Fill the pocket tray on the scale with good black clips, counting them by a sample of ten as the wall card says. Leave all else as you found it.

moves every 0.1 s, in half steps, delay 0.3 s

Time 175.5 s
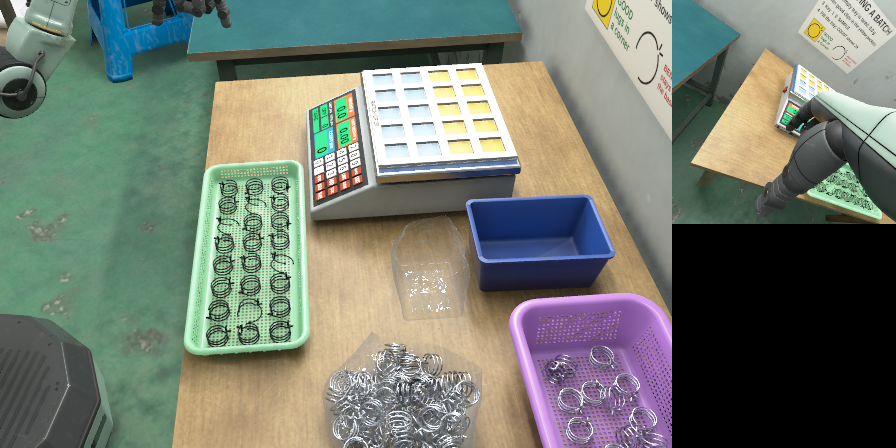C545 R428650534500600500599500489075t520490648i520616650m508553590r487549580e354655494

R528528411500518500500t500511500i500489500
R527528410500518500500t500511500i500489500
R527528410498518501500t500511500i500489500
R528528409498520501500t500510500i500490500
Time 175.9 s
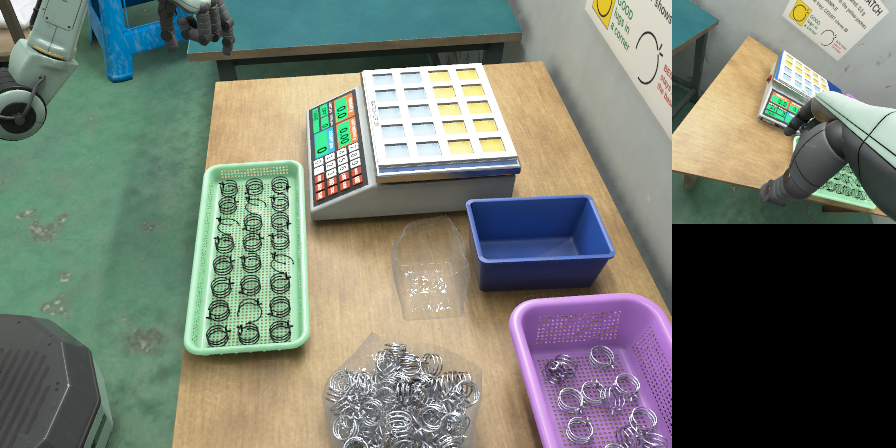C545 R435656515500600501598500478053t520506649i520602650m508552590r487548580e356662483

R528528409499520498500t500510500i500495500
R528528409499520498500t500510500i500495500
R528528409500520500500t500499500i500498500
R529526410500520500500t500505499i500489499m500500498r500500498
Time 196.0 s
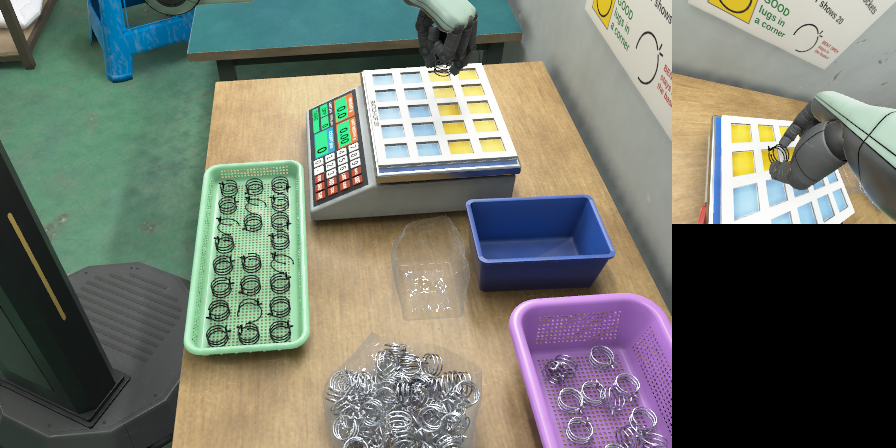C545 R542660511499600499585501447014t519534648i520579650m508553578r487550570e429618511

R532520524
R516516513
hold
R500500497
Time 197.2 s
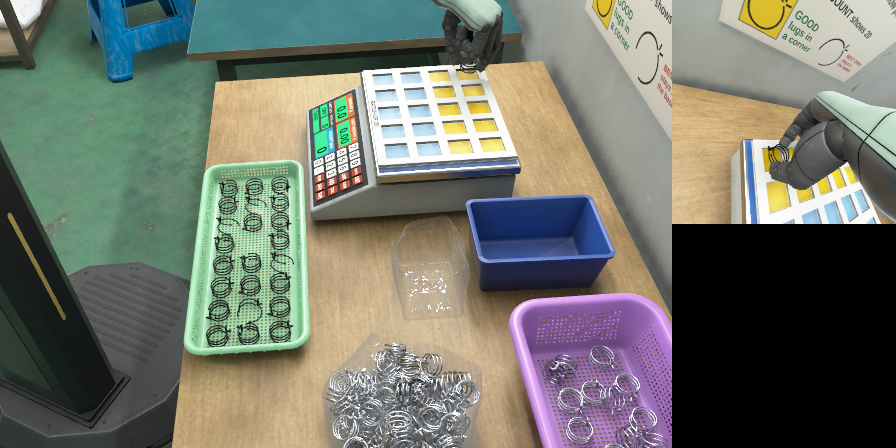C545 R553666520500600500586500450014t519533648i520580650m508553578r487551569e441601517

Rt500499500i500501500
R500496500t500497500i500503500
Rt500498500i500502500
Rt500498500m500499504r500499504
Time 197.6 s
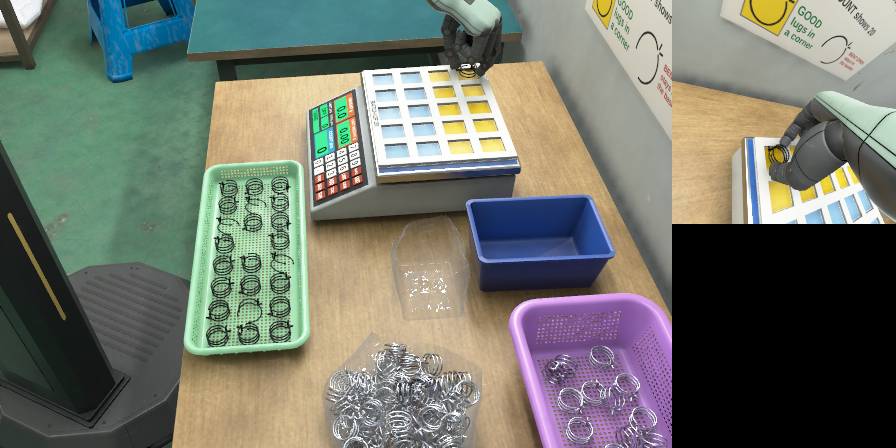C545 R553668520500600500587500450016t519532648i520581650m508553578r487550570e441601517

Rm500500507r500499507
Rm500500507r500499507
R500498500m500500506r500500505
R496482498r500500503
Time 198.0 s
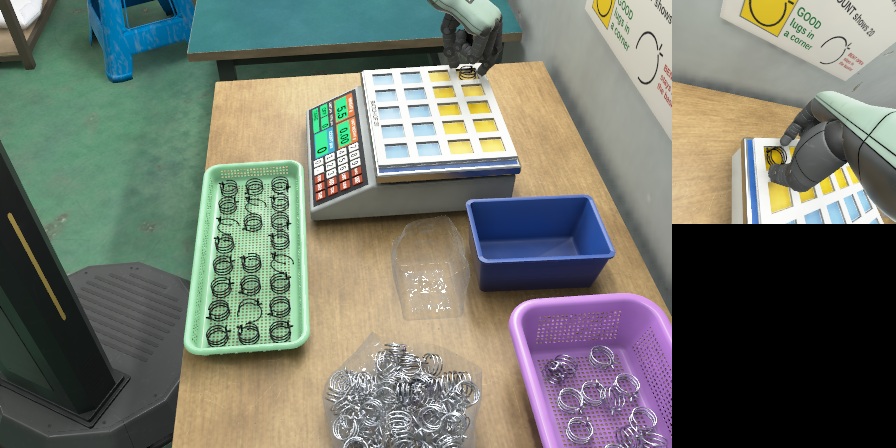C545 R554667520500600500586500450019t519529648i520583650m508552581r487549572e441601517

R490464497m499500503r500500502
R476464490
R461472483
R452482478m500500501
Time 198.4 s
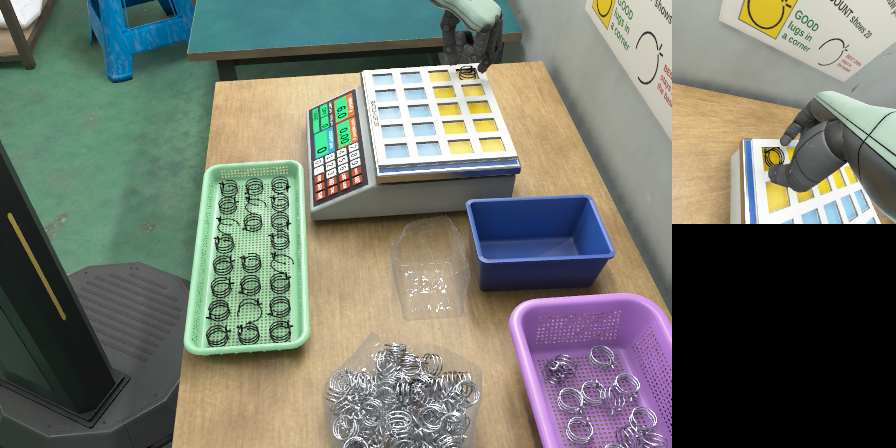C545 R553663520500600500586500450020t519529648i520583650m508552588r487548579e439603517

R440490474
R430498471
R422502467500502503500
R415502463
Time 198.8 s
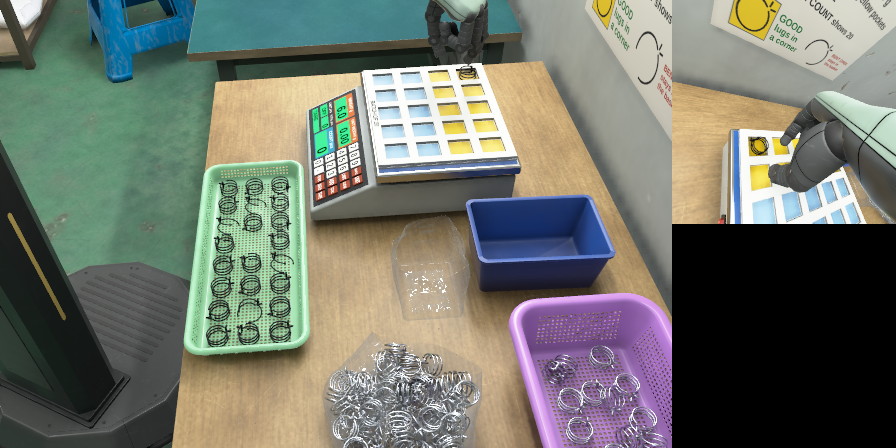C545 R544659516501600500586499450020t519529648i520584650m508552589r487548579e433613514

R409502459
R404502458
R401502458501502502500
R402502455
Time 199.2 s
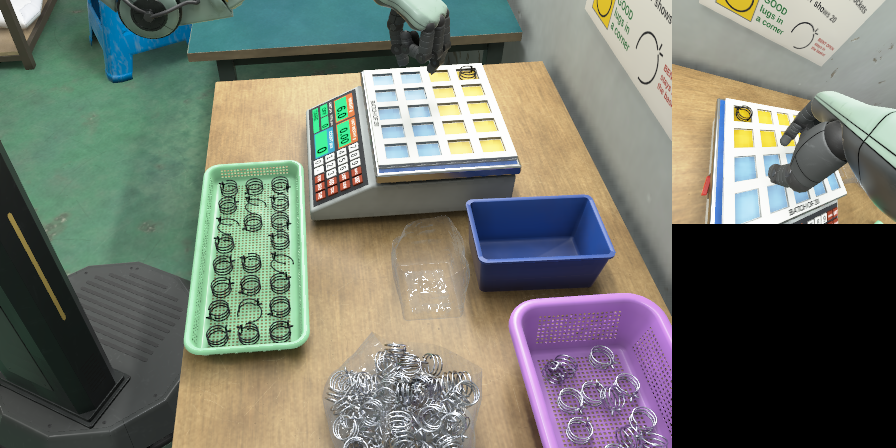C545 R524659507501600500586499449020t519529648i520584650m508552589r487548579e415631509

R403508456
R407522458500502503500
R409536462
R412548462
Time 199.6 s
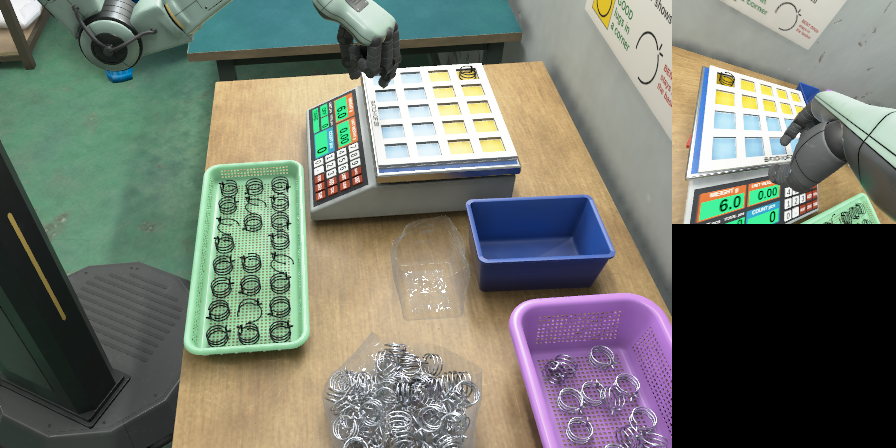C545 R505659499501600501586499448020t519529648i520584650m508552589r487548579e402639505

R415556463
R416558461498502501500
R417556463
R417556463
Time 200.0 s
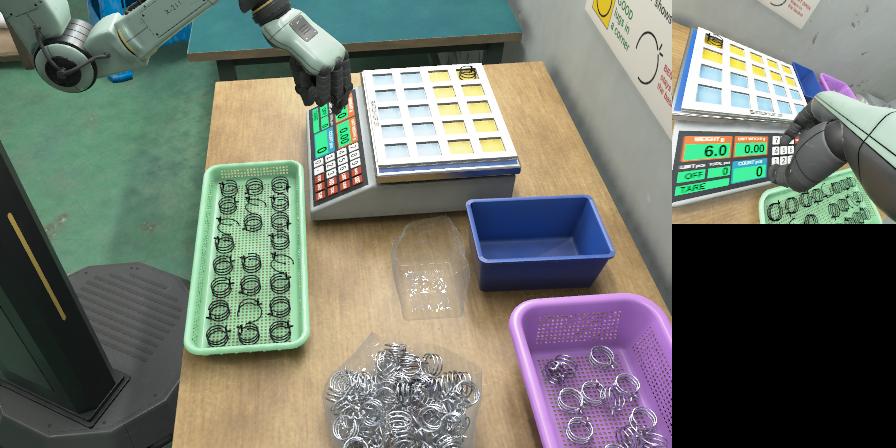C545 R483669489501600500585500448020t519529648i520584650m508552589r487548579e377648501

R418556465
R425556467501502502500
R440552474
R464546484
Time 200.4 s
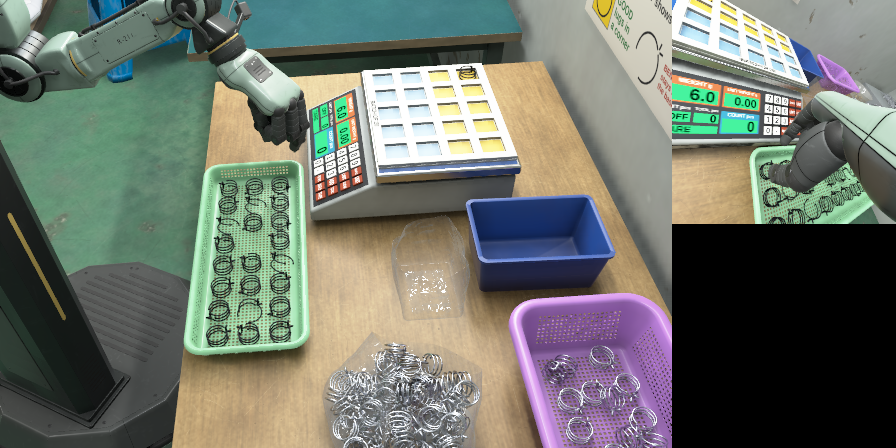C545 R467680481501600500585500447020t519529648i520584650m508552589r487548579e360651501

R483536493
R496518498
hold
hold
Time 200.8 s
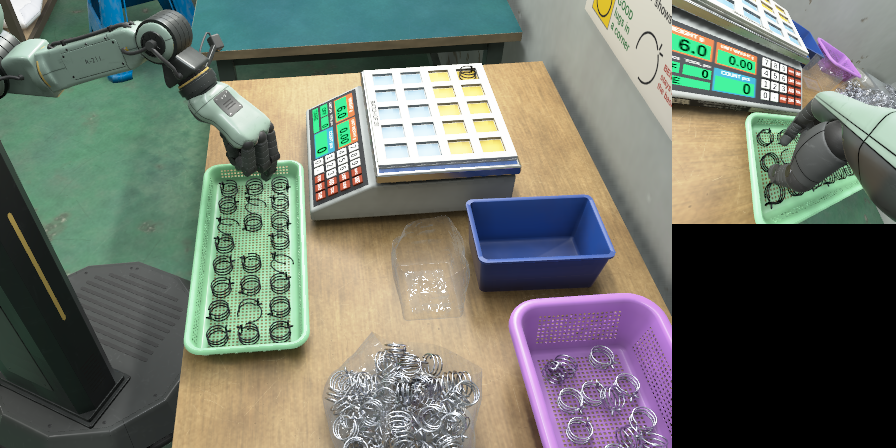C545 R456690477500600501584500446020t519529648i520584650m508552589r487548579e346650503

hold
R497516500
R497530500497500500500
R500528500
R500518500t501501500i500497500
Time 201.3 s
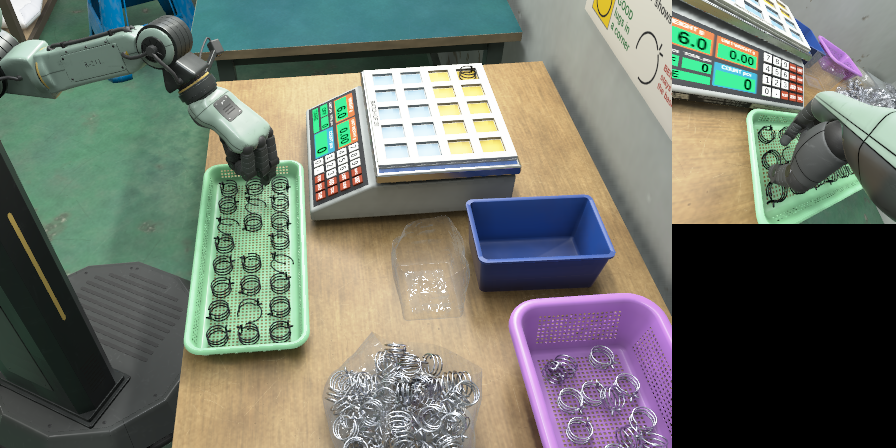C545 R456692476500600500584500446020t519529648i520584650m508552589r487548579e345650503

R500510500t500504500i500494500
R500506500i500494500
Rt500504500i500494500
R500500500t500501500i500497499
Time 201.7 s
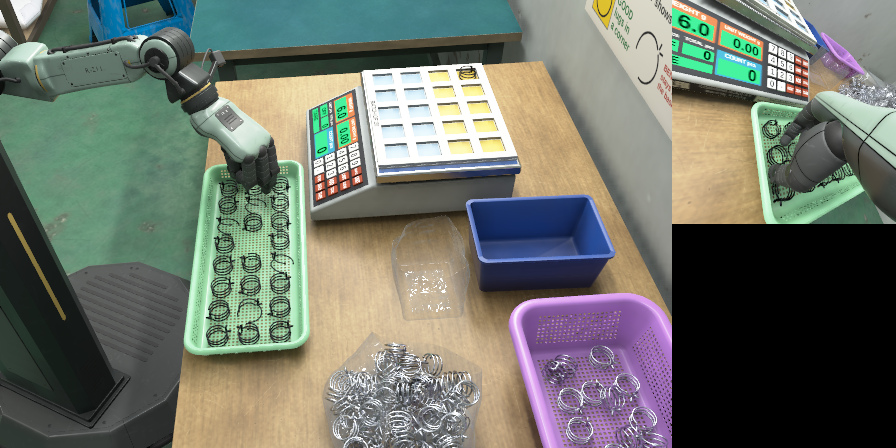C545 R455697476500600499584500446019t519529648i520583650m508552589r487548579e343650504

Rt501505499i501493498m500500498r500500498
Rt501506499m500500496r500500496
R500496500t501508499i501493499
R500480500m500500496r500500496
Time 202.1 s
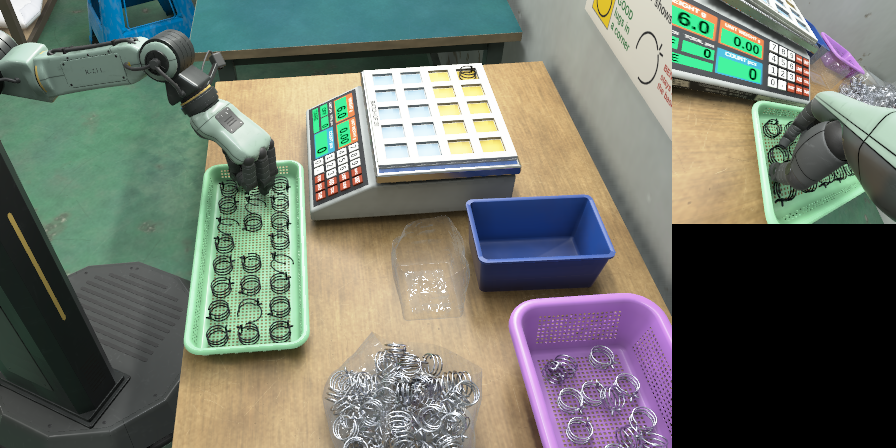C545 R455698476500600499584499446015t519532649i520578651m508552590r487548579e343650504

R503460500m500500496r500500497
R519440506t501506498i501493498m500500496r500500497
R538430512m500500496r500501497
R560434519501498502500
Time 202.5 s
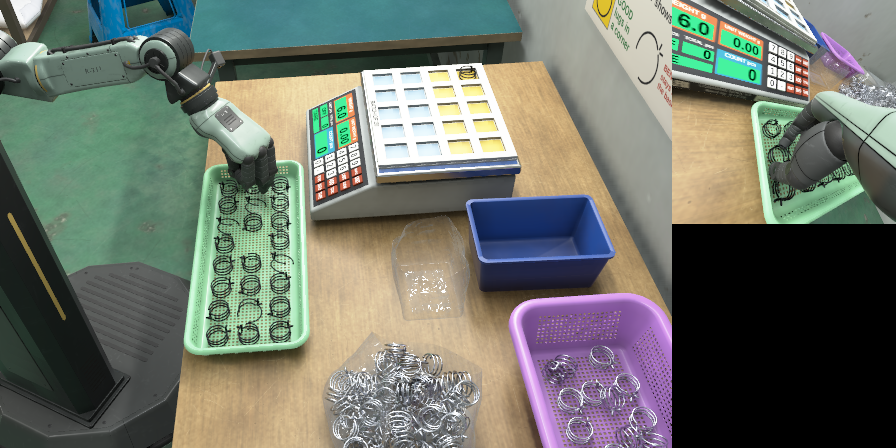C545 R455696476500600499584499446014t519532649i521578651m508552585r487548575e343650503

R578442523501496502500m500501497r500501498
R585446526
R585444526500498500500r499501499
R585444526500496500500
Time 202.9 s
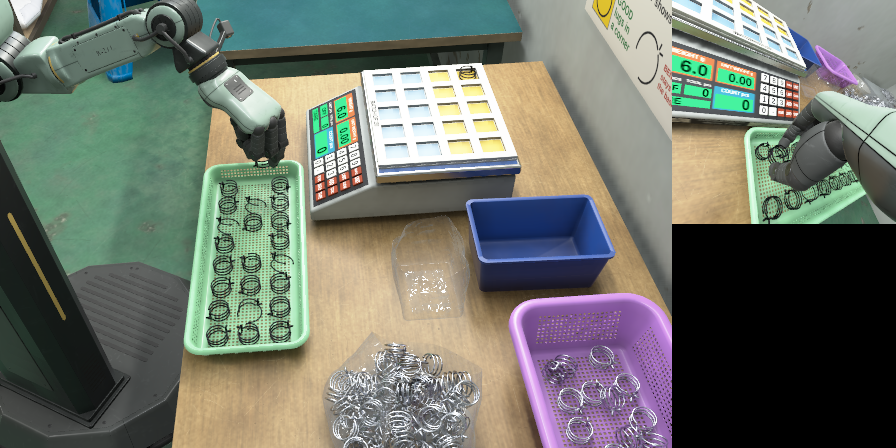C545 R466681480500600499585499447014t520532648i521577650m508553580r487549571e359651501

R585446526500496500500
R585446526502496499500
R587448526502496499500
R591464528
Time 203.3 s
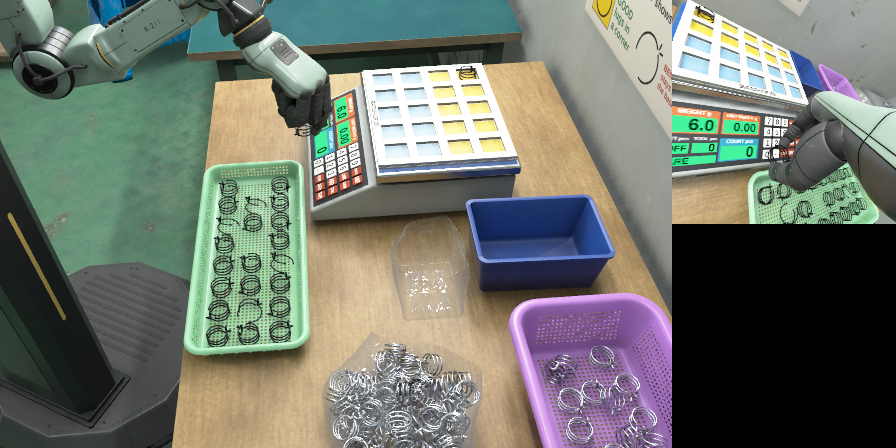C545 R484669485500600499586500449014t520532648i521577650m508554578r486550570e381647501

R594480529499498498500
R597492529499496498500
R600496530500496497500
R600498530500496497500
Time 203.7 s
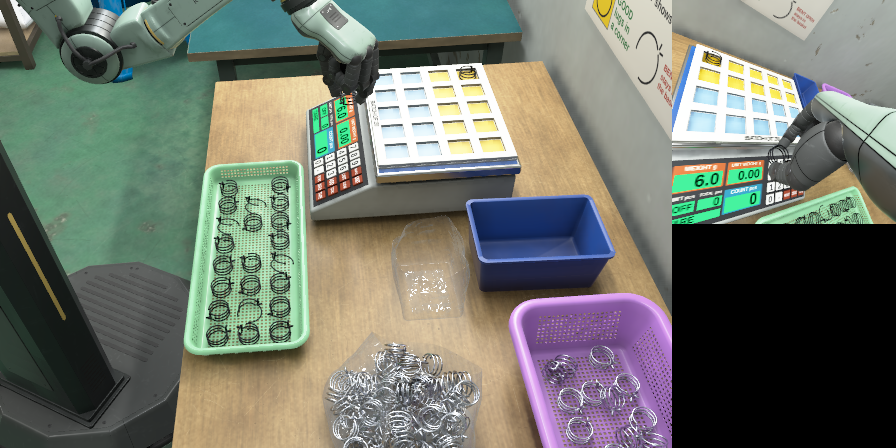C545 R502660491499600500587500451014t520532648i521577650m508554578r486550569e397641502

R598500531500496497500
R592500530
R589500528500498497500
R579506525
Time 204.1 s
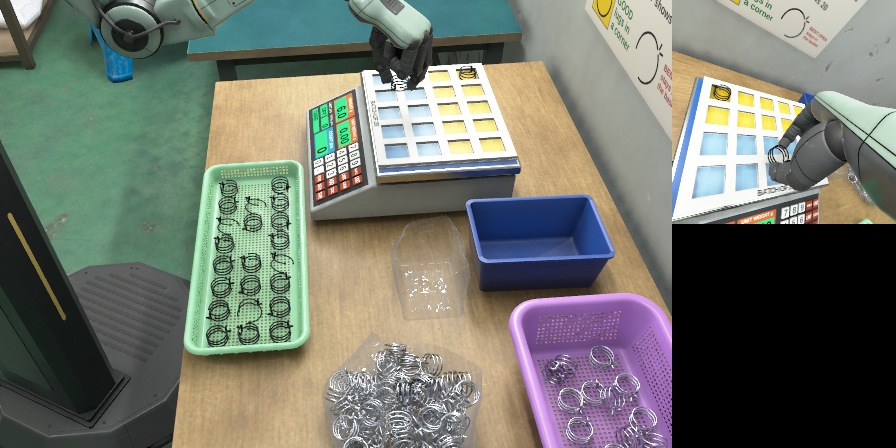C545 R526659498499600499589501454014t520532648i521577650m508554578r486550569e419628505

R568510520500498497500
R559516517
R546520514499498496500
R531522510
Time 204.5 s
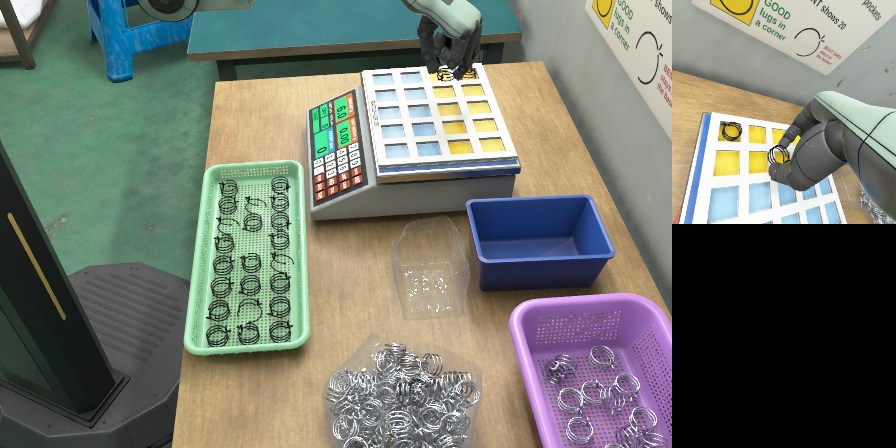C545 R543659504498600499589501455014t520532648i521577650m508554578r486550569e431616507

R515514504
hold
hold
hold
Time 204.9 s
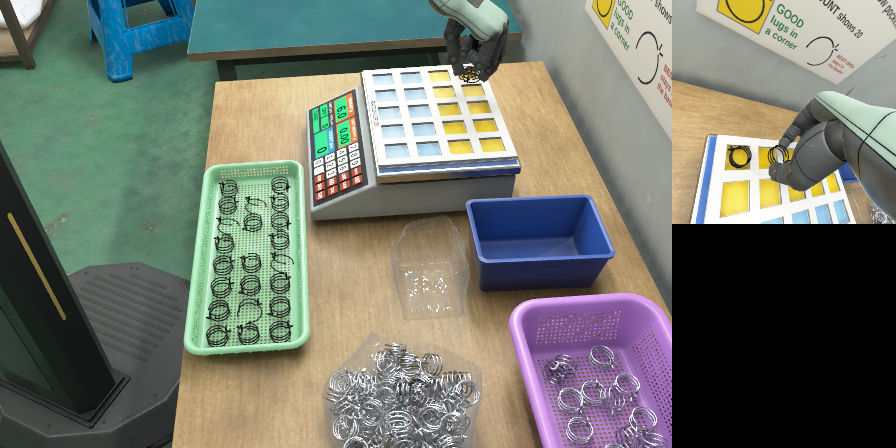C545 R554663507499600499590500456014t520532648i521577650m508554578r486550569e439605509

R500502500
R501504502
R501512502
R500520503t500505499i500496499
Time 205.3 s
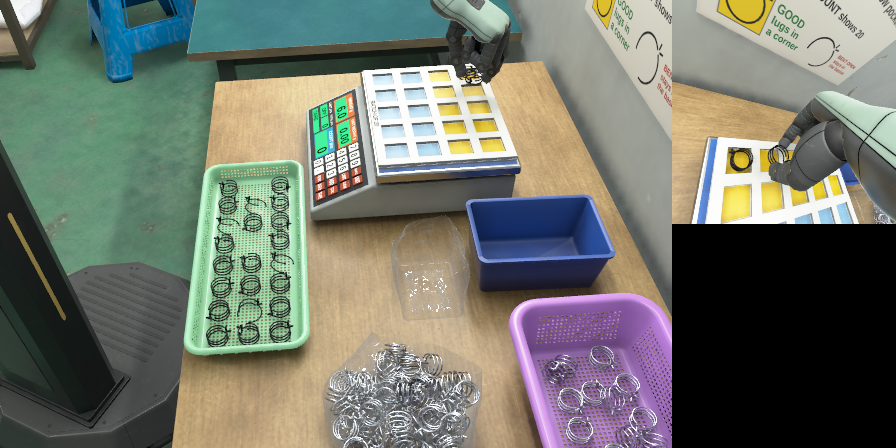C545 R554663507500600499590500456014t520532648i521577650m508554578r486550569e439605509

R500518503t500501500i500499500
R501512502t500499500i500501500
R501506502
Rt500499500
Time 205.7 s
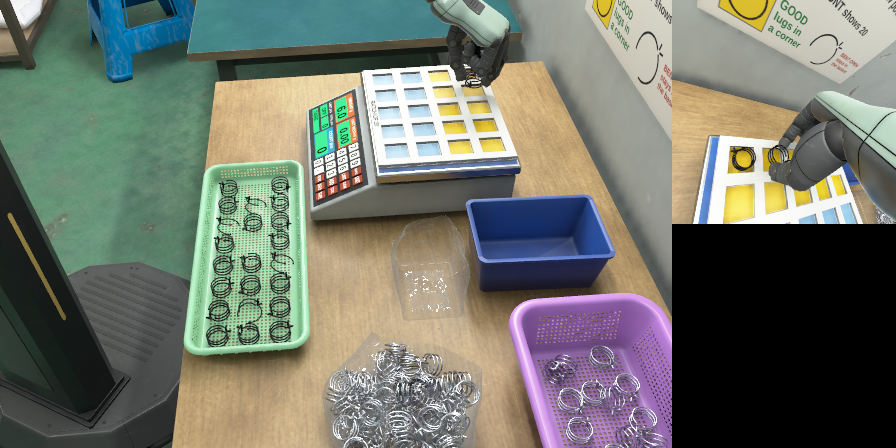C545 R555666508500600499590500456015t520532648i521577650m508554578r486550569e440604509

Rt500499500i500501500
R499496498t500496500i499503500
Rt500497500
R500498500i499504500m500500502r500499503
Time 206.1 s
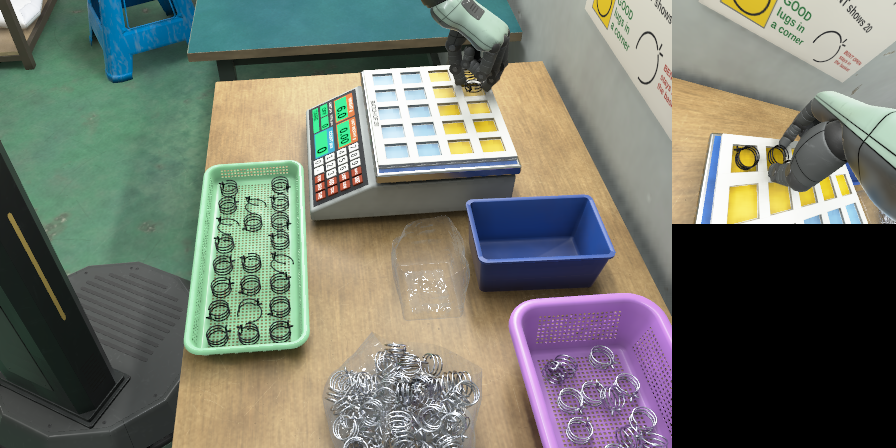C545 R555668508500600499590500456017t519530649i521578650m508554578r486550569e440604510

Rt500501500r500499506
Rm500497506r501499507
Rm500498506r501499506
Rt500501500m500500503
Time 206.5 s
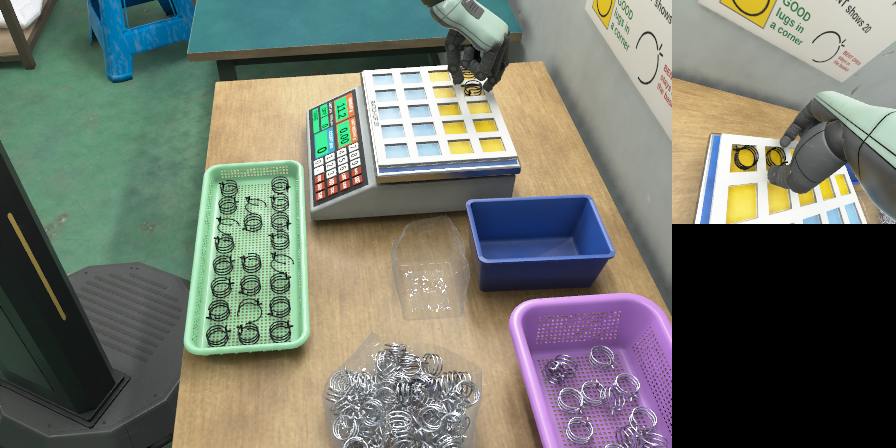C545 R555668508500600499590500456022t519527649i520582650m508553579r486550570e440604510

Rm500500503r500500502
R498500501m500500503
Rm500500503r500500501
Rm500501502
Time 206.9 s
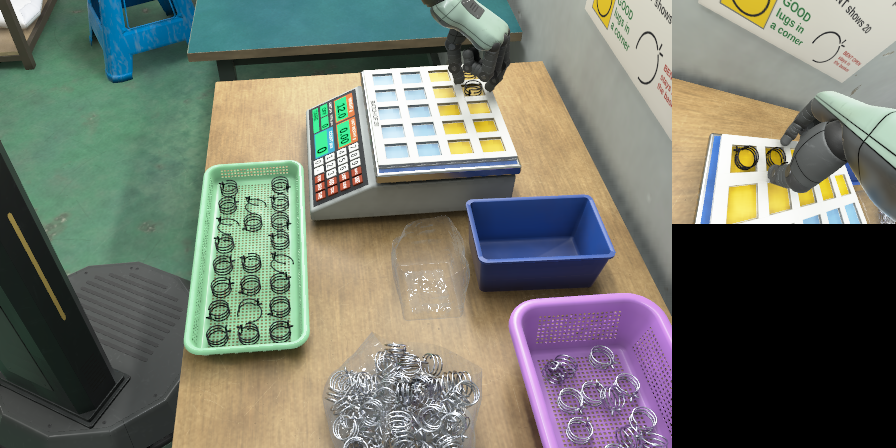C545 R555667508500600499590499456020t519528649i520584650m508552585r487549579e440604510

Rm500501502
R500498500
R497486500
R493466497
R480460490
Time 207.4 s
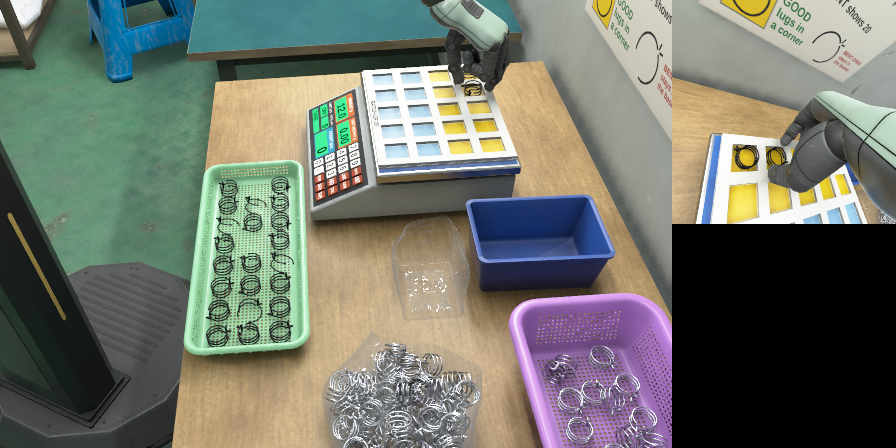C545 R555668508500600499590499456020t519529649i520584650m508552589r487549579e440604510

R461470479500502500500
R448480471501504502500
R437488464501506502500
R427496459501506502500
